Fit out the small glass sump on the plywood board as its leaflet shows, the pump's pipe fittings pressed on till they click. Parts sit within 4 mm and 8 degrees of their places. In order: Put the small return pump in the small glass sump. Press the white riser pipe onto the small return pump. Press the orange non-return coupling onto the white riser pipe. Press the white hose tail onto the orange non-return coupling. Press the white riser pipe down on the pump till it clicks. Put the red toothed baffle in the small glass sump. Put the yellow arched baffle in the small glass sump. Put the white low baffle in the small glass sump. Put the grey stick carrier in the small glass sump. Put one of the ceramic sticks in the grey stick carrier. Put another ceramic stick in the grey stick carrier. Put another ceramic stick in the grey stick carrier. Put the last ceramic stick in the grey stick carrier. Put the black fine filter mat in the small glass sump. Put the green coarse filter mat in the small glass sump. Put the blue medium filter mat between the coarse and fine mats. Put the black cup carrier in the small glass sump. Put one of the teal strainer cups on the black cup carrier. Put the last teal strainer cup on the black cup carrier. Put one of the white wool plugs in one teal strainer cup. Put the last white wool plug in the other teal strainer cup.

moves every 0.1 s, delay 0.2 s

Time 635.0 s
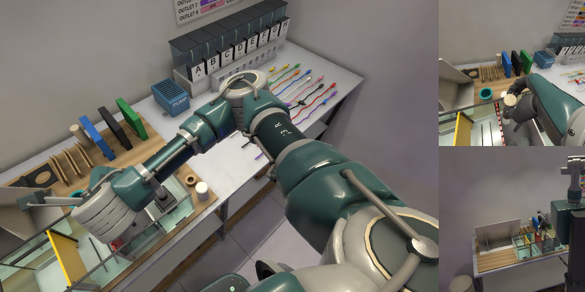C554 R427625302449586496490499599025t515527624i524567625m506567625r490542556l478542551e516577332 E472554

R498511497500500499500
R498515497501500499500
R498520497
R499523498e499510496
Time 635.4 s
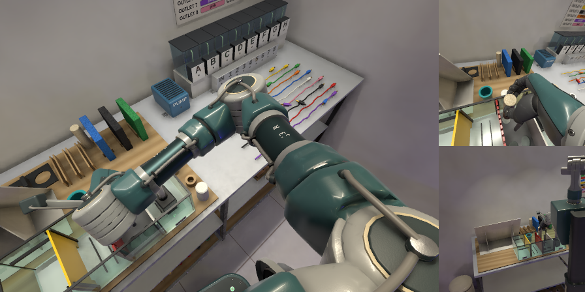C554 R426630301451587496490499599025t515527624i524567625m506567625r490542556l478542551e515580330 E472554

R500522498e500508497
R500517498e500507497
R500513498
R499510498
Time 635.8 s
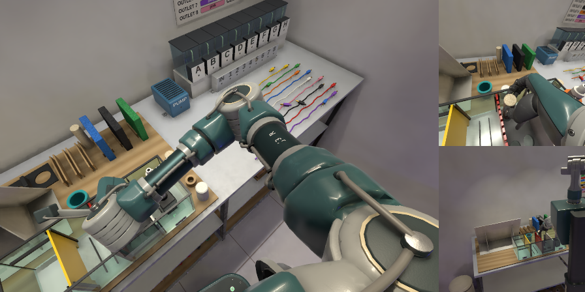C554 R426639301451587496490498599025t515527624i524567625m506567625r490542556l478542551e515584329 E472554

R500508499
R500507499
R500508499
R500509498
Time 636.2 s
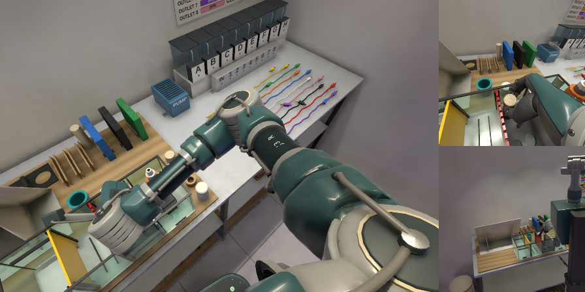C554 R426643301451587496490498599025t515527624i524567625m506567625r490542556l478542551e515586328 E472554

R499508499t500516495i499491497m500492497r500501500
R499505499
hold
hold
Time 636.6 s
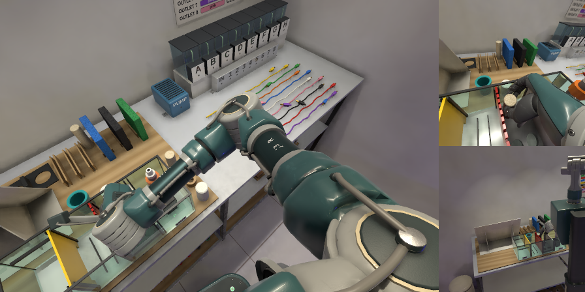C554 R426646301451587496490498599025t514527624i524566625m506567625r490543556l478542551e515588327 E472554

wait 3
Rt501509498i499496499m500496499
Rt501500500i500499500m500499500
Rt500499500i500501500m500501500
Rt500499500i500502500m500502500
Rt500499500i500502500m500503500
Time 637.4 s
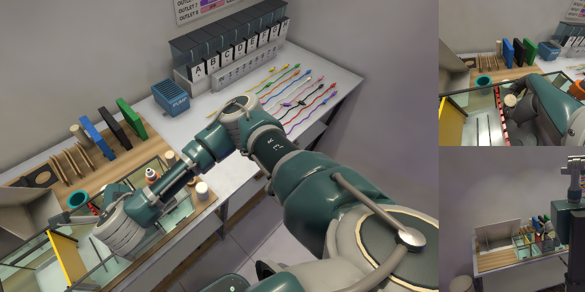C554 R426646301451587496490498599027t514525624i524566625m506568625r490543556l478542551e515588327 E472554

Rt500498500i500503500m500503500
Rt500497500
hold
Ri500501500r500499502l500499502
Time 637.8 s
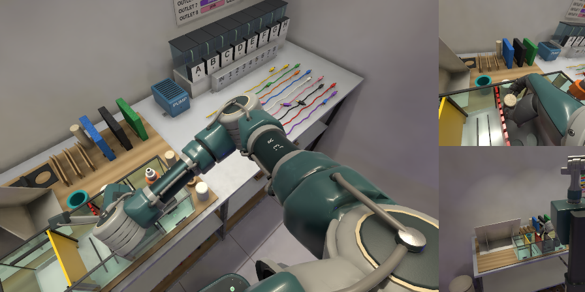C554 R426646301451587496490498599032t514523624i524570625m506571625r490543556l478542551e515588327 E472554

Ri500501500r500497504l500499503
Rr500498506l501498506
Rt501500500i500501500m500501500r500499503l500500504
Rr500500502l500500502
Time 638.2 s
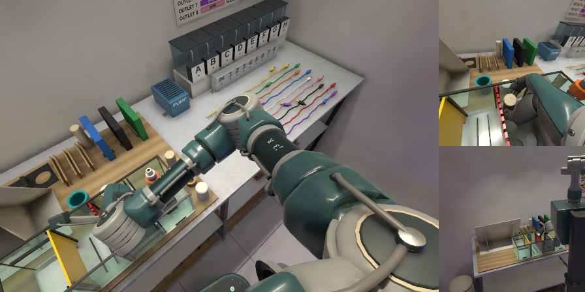C554 R426646301451587496490498599035t514522624i524571625m506572625r490540560l478540554e515588327 E472554

Rr500500502l500500502
hold
R500495499r500500502e498494502
R500486499r500500502l500500501
R499475502500500499500r500500502l500500501
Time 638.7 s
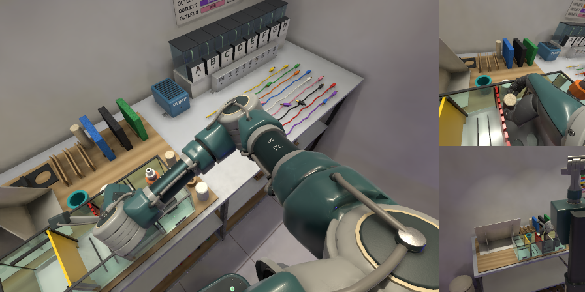C554 R426646301451587496490498599036t515522624i524572625m506573625r490540564l478540558e515587328 E472554

R498467509499500498500
R498467521498499496500t500495500i499505500m500504500e508472512
R498472535498499495500l501499501e514470513
R501480545497499495500e522474512
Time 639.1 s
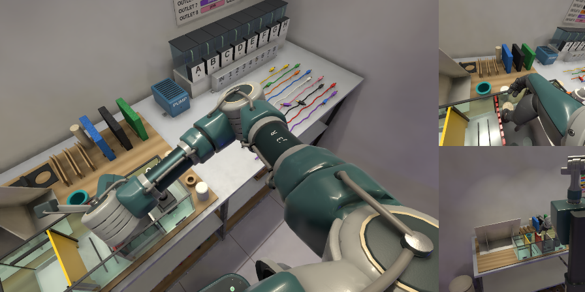C554 R426634306453588495489500599038t515521624i524573625m506574625r490540565l478540559e516579331 E472554

R506487549497499495500i500501500e528478511
R513493548497498494500e530481509
R520497546497498494500e533484507
R528498541497499494500e535485505
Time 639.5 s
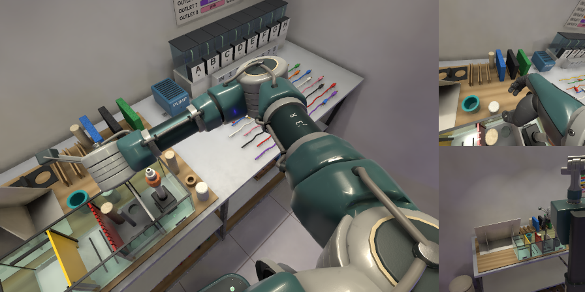C554 R429627325461591490488505599045t515517624i523577625m506577625r490540566l479539560e527569335 E472554

R536499535497499494500
R542501527497499494500
R546503520497499494500
R544507514497499495500e539493496
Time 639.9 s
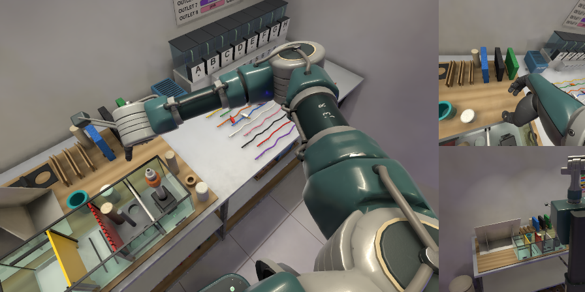C554 R443628341469594485486511598045t515517624i523577625m506577625r490540566l479539560e542564337 E472554

R538513508498499496500
R528518503499499496500
R516521500499499497500
R506519500
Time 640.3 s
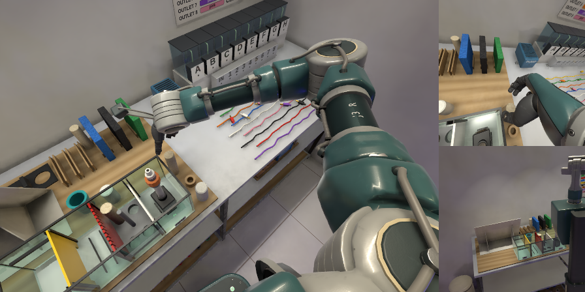C554 R459633345475595481486515598045t515517624i523577625m506577625r490540566l479539560e556564335 E472554

R501513499
R500507499
R500503499
hold
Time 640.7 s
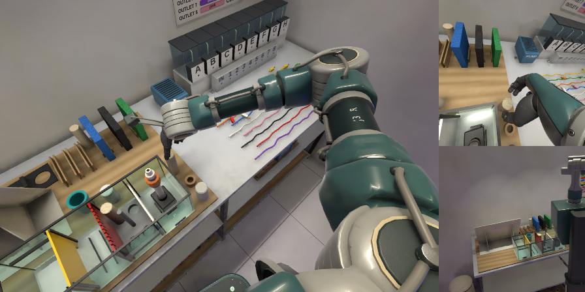C554 R461639346476595481485516598045t515517624i523577625m506577625r490540566l479539560e557566334 E472554

hold
R499500498
hold
hold
hold
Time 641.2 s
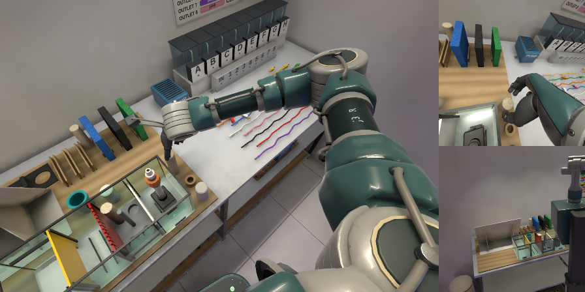C554 R461639346477595481486516598045t515517624i523577625m506577625r490540566l479539560e556567334 E472554

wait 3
R501506499
R502512499
R501515499
R500514499
R499511498e498503500
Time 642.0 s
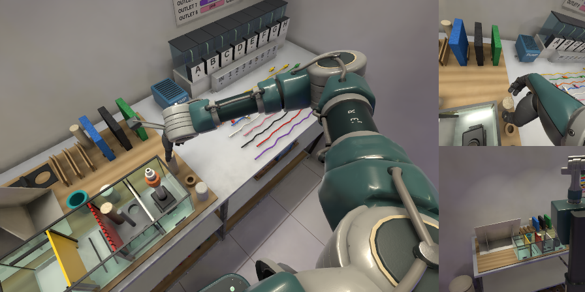C554 R462643346477595481486516598045t515517624i523577625m506577625r490540566l479539560e556569334 E472554

R500507499
hold
hold
hold
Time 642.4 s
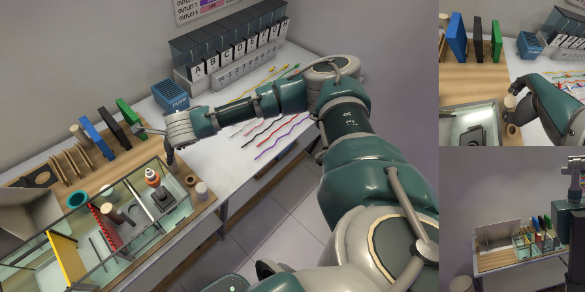C554 R462647346477595481486516598045t515517624i523577625m506577625r490540566l479539560e556570334 E472554

R499500498t500505500i500496500m500495500
hold
Rt500505500i500496500m500495500
Rt500504500i500496500m500495500
Rt500504500i500496500m500495500
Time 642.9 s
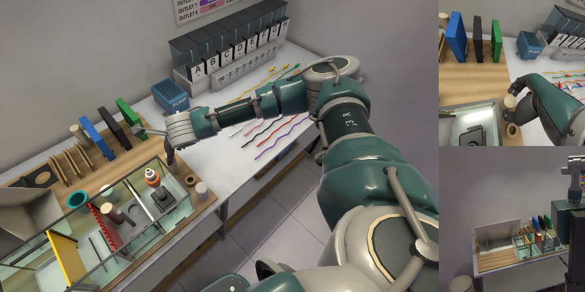C554 R462647346477595481486516598037t515521624i523573625m506572625r490540566l479539560e556570334 E472554

Rt500504500i500496500m500495500
Rt500501500i500496500m500495500
Rt500499500i500496500m500500499
Ri500496500m500501499
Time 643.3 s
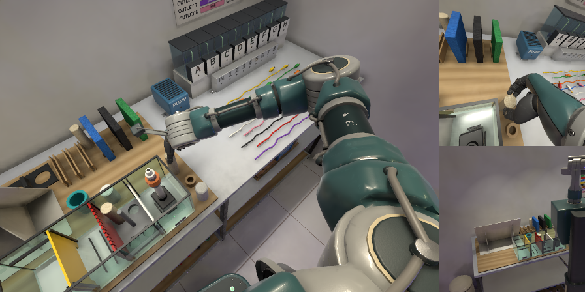C554 R462647346477595481486516598029t515524625i523568625m506568626r490540566l479539560e556570334 E472554

Ri500496500
Rt500505499i500499500m500498500
Rt501511498i500498499m500495499r500500498l500501498
Rt501512498i499497499m500495499r500500497l501500497
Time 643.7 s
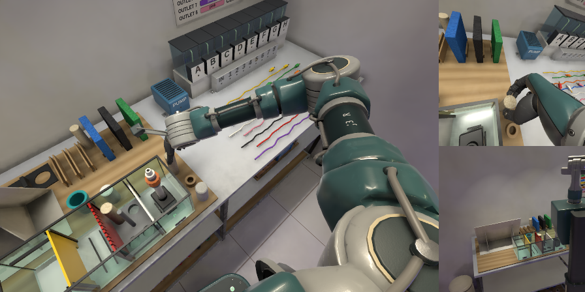C554 R462647346477595481486516598030t515522625i524565626m506568625r490540566l479539560e556570334 E472554

R500499499i499495499l501500497
Rt501511497i499494498m500494498r500500497l501500497
Rr500500497
Rl500500498
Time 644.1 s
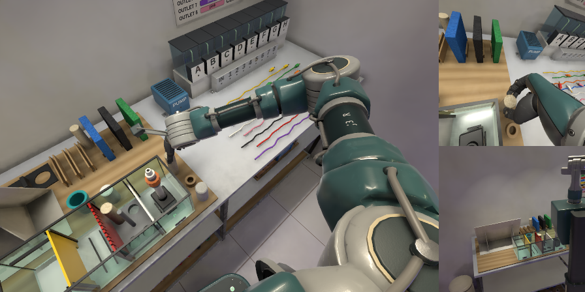C554 R462647346477595481486516598027t515525624i524566626m506567625r490540563l479539557e556570334 E472554

Rt501511498r500500497l500500498
hold
R499496499r499501497l500501498
R499489499
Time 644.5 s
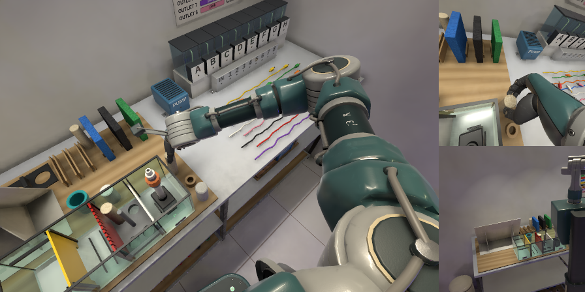C554 R462647346477595481486516598026t515525624i524566625m506566625r491540559l479539554e556570334 E472554

R500480498
R500471498500501500500r500501499l500501499
R500461498e505479502
R500452499500501500500t501514496i499493498m500493497r500501499l500501499
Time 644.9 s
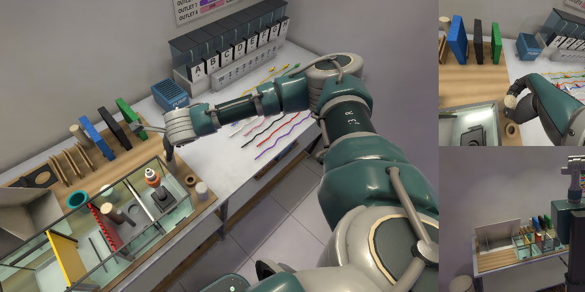C554 R462641346476595481486516598026t515525624i524566625m506566625r490541557l479540552e557567334 E472554

R500446499500502500500t502515496i499492498m500492497r500502499
R500445498500502500500t502516496
R498445495500502499500
R497446492500502499500
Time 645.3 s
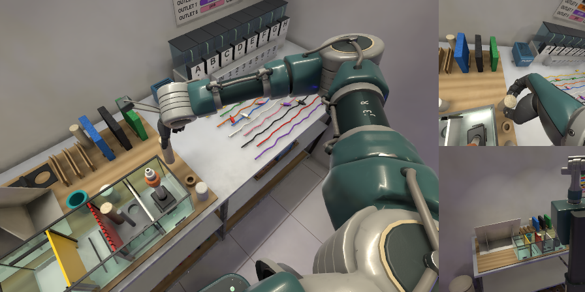C554 R462621346475595482488516598026t515526624i524566625m507566625r490543556l478542551e559557334 E472554

R494448485500503500500e495473501
R492452478500503500500e489472501
R489458469500502499500e483476502
R486466460500502499500e475479502
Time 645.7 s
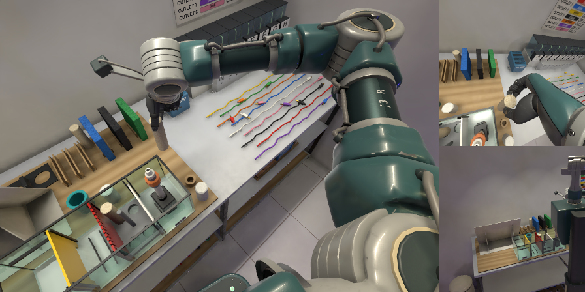C554 R461599342475595483492516598026t515526624i524566625m507566625r490543556l478542551e557546335 E472554

R484475454500503500500e470481502
R483484451500503500500
R482493449500503500500
R482499448500503499500
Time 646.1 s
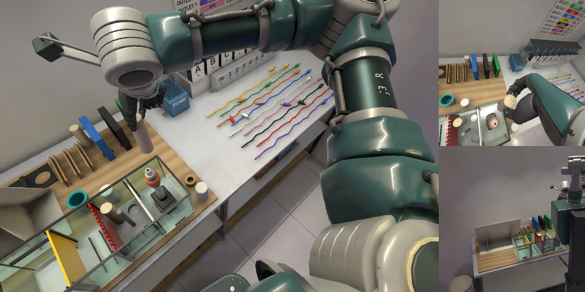C554 R455586325474595484496516599026t515526624i524566625m507566625r490543556l478542551e544538336 E472554

R482507448500503499500
R483514450500502500500e450498494
R485523454500502500500e452504493
R487532460499502500500e454514491
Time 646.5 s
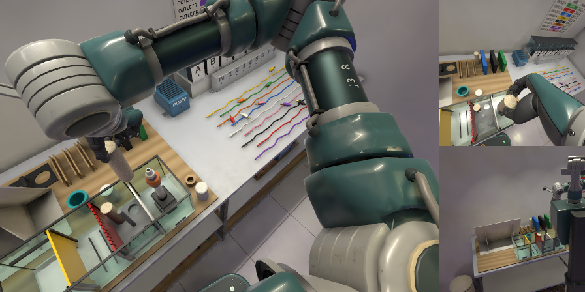C554 R447587304474595485500516599026t515526624i524566625m507566625r490543556l478542551e523535334 E472554

R489540467499502500500e461521492
R492546476500502500500
R495547485500502500500
R497544492
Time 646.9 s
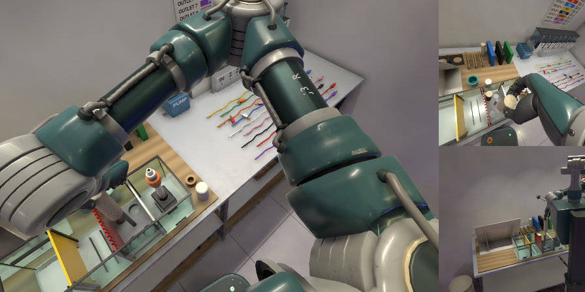C554 R443599290473595485503516599026t515526624i524566625m507566625r490543556l478542551e509540332 E472554

R499538496500501500500
R500530497500501500500e495517499
R500521498e497510499
R500513499
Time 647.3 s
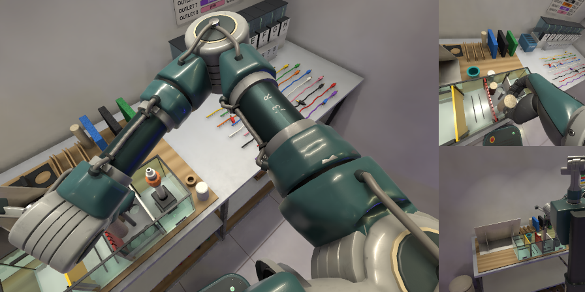C554 R441619286473595486506516599026t515526624i524566625m507566625r490543556l478542551e501553330 E472554

R500508499
R500503499
hold
R500500499
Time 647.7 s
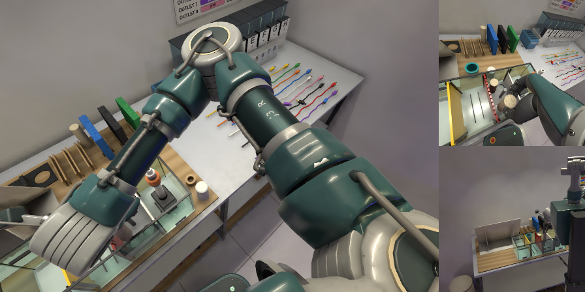C554 R441624286473595486506516599026t515526624i524566625m507566625r490543556l478542551e501555330 E472554

hold
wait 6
R499505498
R498511497501500500500
R498518496502500499500i499491498m499491497
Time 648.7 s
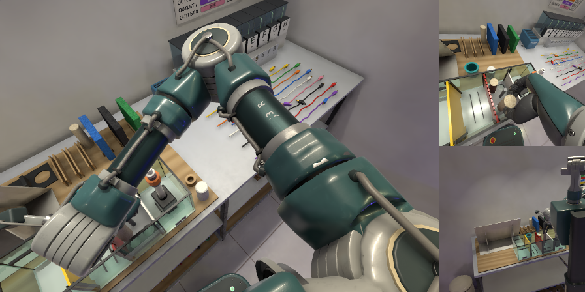C554 R441625286473595486506516599026t515526624i524566625m507566625r490543556l478542551e501555329 E472554

R497521496503501498500
R498524497e495522495
R499524498501500500500e503527498
R500520499e507527499
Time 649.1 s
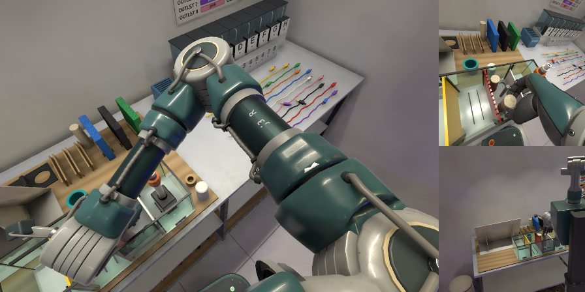C554 R441634285475596489507513599026t515526624i524565625m506566625r490543556l478542551e498562327 E472554

R500515499e506521499
R500510499e506515500
R500508499e505513499
R500508499
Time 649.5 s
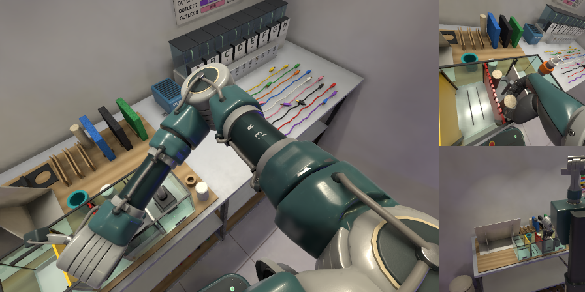C554 R441642285475596489506513599025t515526624i524565625m506566625r490543556l478542551e500572327 E472554

R500509498
R499508498
R499506498e504510499
R500503497t500514496i498491497m500491496e505510500
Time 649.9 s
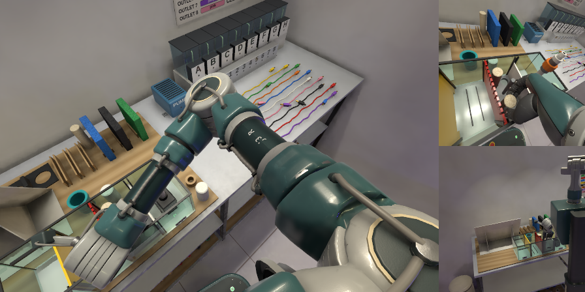C554 R440645285475596489507513599025t516526624i524565626m506566625r490543556l478542551e501576326 E472554

Re502504500
hold
hold
hold
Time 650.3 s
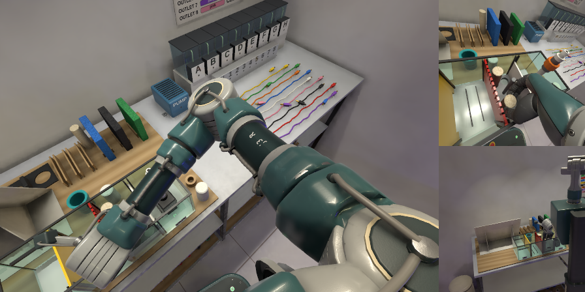C554 R441646285475596489507513599025t516526624i524566625m506566625r490543556l478542551e502578326 E472554

hold
hold
R500500499
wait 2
R499499498
R500500499
hold
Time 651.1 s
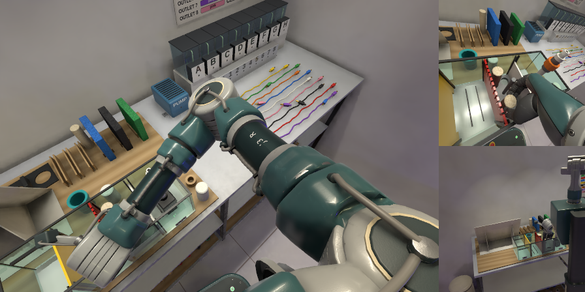C554 R441646286475596489507513599025t516525624i523565625m506566625r490543556l478542551e502578326 E472554

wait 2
Rt500511498i499494499m500494498
Rt500503500i500498500m500498500
Rt500499500i500501500m500501500
Rt500499500i500501500m500501500
Rt500498500i500502500m500502500
hold
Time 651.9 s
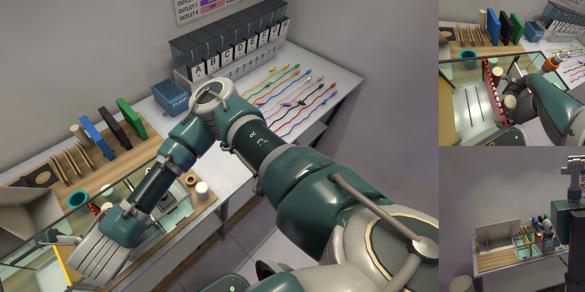C554 R441646286475596489507513599028t515524624i524567626m506567625r490543556l478542551e502578326 E472554

Rt500497500
Ri500501499
hold
Rt499496500
hold
Rt499495499i499501500
Rt499495500
Rt499494500
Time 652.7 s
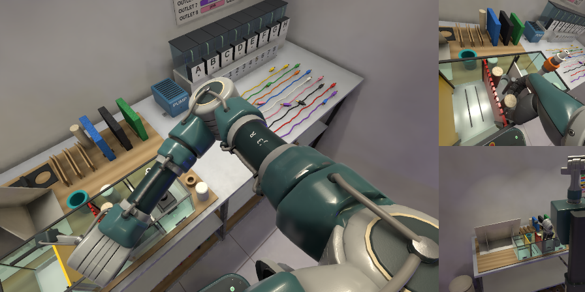C554 R441646286475596489507513599030t516524624i523569625m506569625r490543556l478542551e502578326 E472554

hold
R499497497i501500501
R499489496t499494501
R499480494t499493501
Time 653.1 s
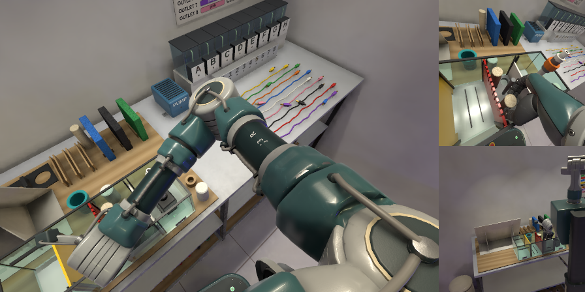C554 R441646286475596489507513599031t515524623i523569625m506569625r490543556l478542551e502578326 E472554

R499470495
R499464498t500498500e499480505
R500465499e500479506
R500470499t501504500i500501500m500501500r500498504l500499504e500483504
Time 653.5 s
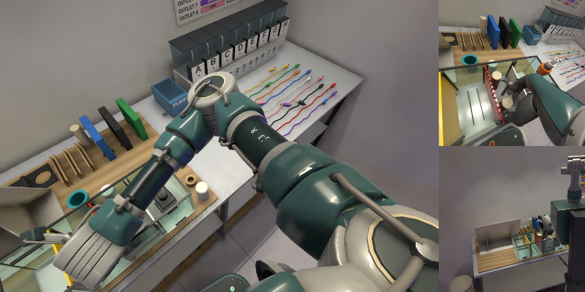C554 R441634285475596489507513599036t514518624i524569626m506569625r490543556l478542551e501573327 E472554

R500477499t501504500m500502500r500499503l500499503e501487504
R499483499i500501500r500498506l501498506
Rt500502500i500501500r500500504
Rr500500504l500500503
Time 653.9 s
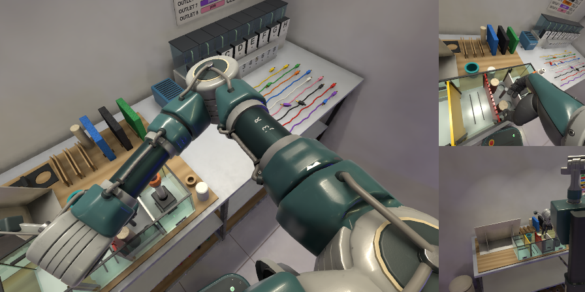C554 R441624285475596489507513599034t515522624i524570626m506570625r490541560l478540555e501567328 E472554

R500500499r500500502l500500502
Rr500500502
hold
Rr500499502
Rl500500501 B500502504
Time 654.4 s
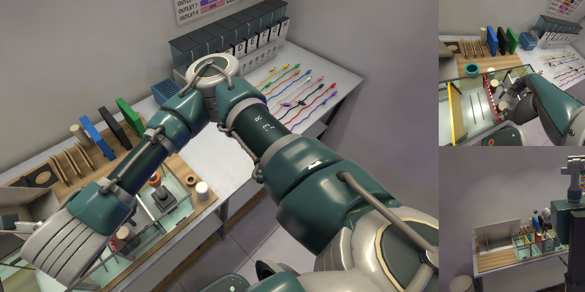C554 R441624285475596489507513599033t515523624i524571626m506571625r490541565l479539559e501566329 E472554

B500506513
B499513527
B498519540
B497525552
B496530562
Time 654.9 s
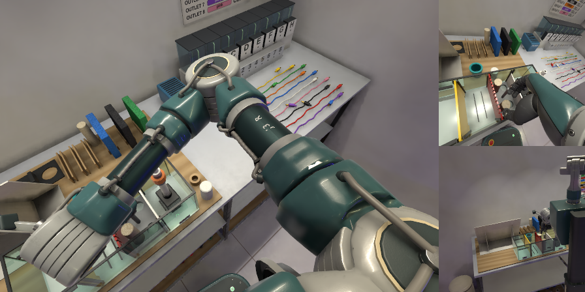C555 R440623285474596489507513599033t515523624i524571626m506571625r490540566l478539560e497566327 E472554

B495533570
B495535575
B495536577
B495537577
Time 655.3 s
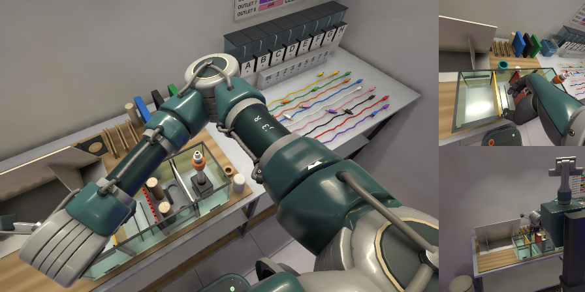C554 R440624285475596489507513599033t515523624i524571626m506571625r490540566l478539560e496566327 E472554

B495536576
B495533571
B496530564
B497526555
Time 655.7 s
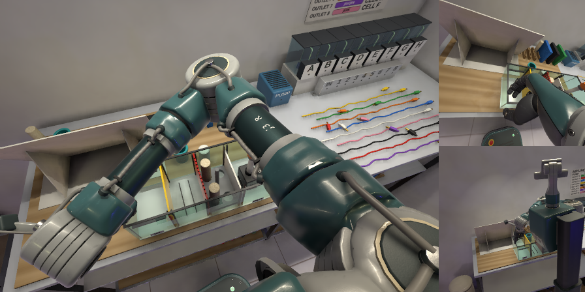C554 R441624285475596489507513599033t515523624i524571626m506571625r490540566l478539560e497566327 E472554

B498521545
B498515532
B499508518
B500503508
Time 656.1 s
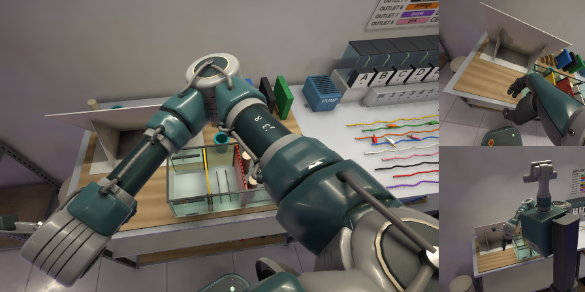C554 R441624285475596489507513599033t515523624i524571626m506571625r490540566l478539560e500566328 E472554

B504503510
B508507521
B513512536
B517517549
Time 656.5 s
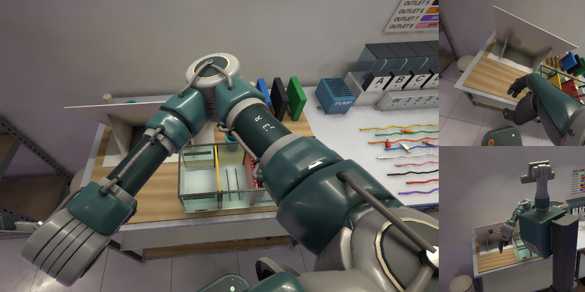C554 R440623285474596489507513599033t515523624i524571626m506571625r490540566l478539560e498566329 E472554

B520521559
B522524567
B524526573
B525528577
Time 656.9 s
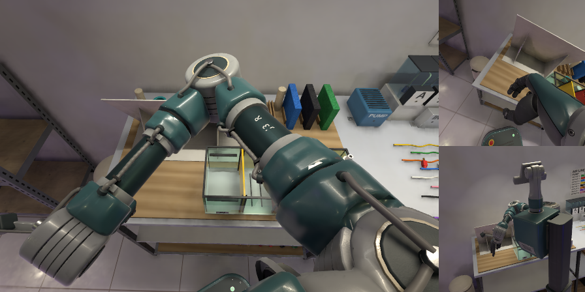C554 R440624285475596489507513599033t515523624i524571626m506571625r490540566l478539560e496566329 E472554

B526528578
B525527577
B524526573
B522524567
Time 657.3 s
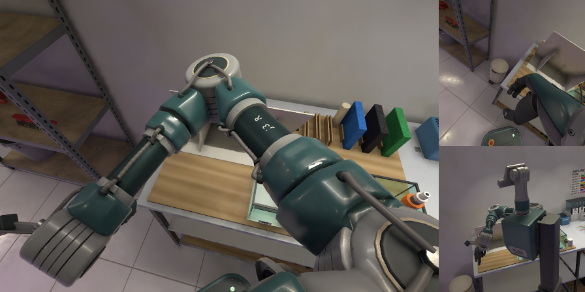C554 R441624285475596489507513599033t515523624i524571626m506571625r490540566l478539560e496566329 E472554

B519521558
B516517548
B512512537
B508507524
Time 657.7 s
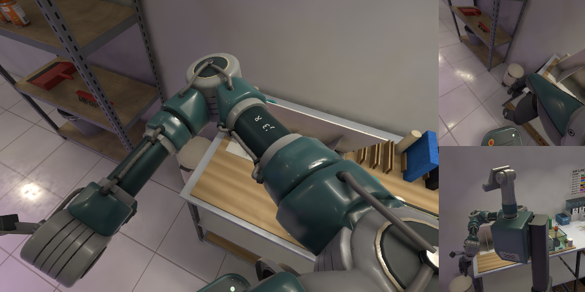C554 R441624285475596489507513599033t515523624i524571626m506571625r490540566l478539560e499566328 E472554

B504503511
hold
hold
hold
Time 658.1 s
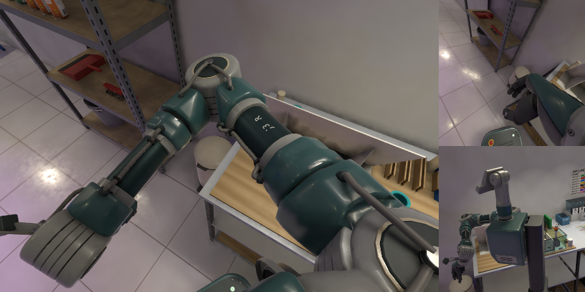C554 R441624285475596489507513599033t515523624i524571626m506571625r490540566l478539560e501566328 E472554

hold
hold
R504500508500501500500t500495500i500505500m500505500
R509500518500502499500t500494500i500506500m500506500
